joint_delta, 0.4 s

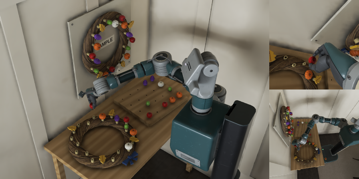R joints 88 25 -103 78 51 -72 91, 688 -87 140, 3 0 -100, 90 -43 3, 16, tips 15 24 124, 15 68 125, 7 44 65, -10 42 58, -22 40 53. Torso joints 658. Base. Camera -247 903 1317, 43 -65 -62, -83 -56 0

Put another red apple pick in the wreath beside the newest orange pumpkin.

R463487481472475532518485t500507499i501494499m500500500r500500500l500499501 T503 B500500500
